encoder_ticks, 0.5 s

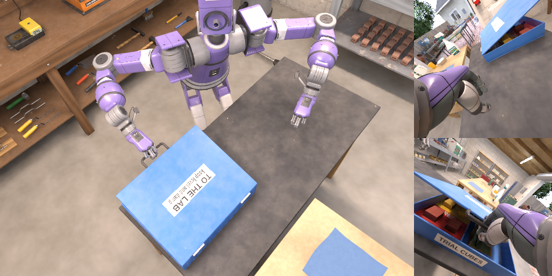R joints 132 122 -109 123 108 -43 -36, 349 -413 170, 24 11 -97, 87 41 26, 0, tips 16 46 122, 24 53 125, 6 48 123, -10 43 56. L joints 104 80 -82 123 92 -51 -9, 434 234 165, 0 0 -100, -65 76 0, 26, tips 15 -26 125, 24 -68 125, 6 -67 126, -10 -40 66. Torso joints 424. Base. Camera 1078 -389 1300, -53 16 -83, 37 93 -6
3545,3440,807,3442,3275,1561,1633,0,16,46,122,24,53,125,6,48,123,-10,43,56,3236,2962,1114,3445,3091,1467,1943,26,15,-26,125,24,-68,125,6,-67,126,-10,-40,66,424,0,0,2048

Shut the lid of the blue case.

3534,3414,650,3392,3242,1661,1559,0,15,42,123,24,54,125,6,51,124,-10,42,57,3236,2962,1114,3445,3090,1467,1943,26,15,-26,125,24,-68,125,6,-68,126,-10,-40,66,424,0,0,2048
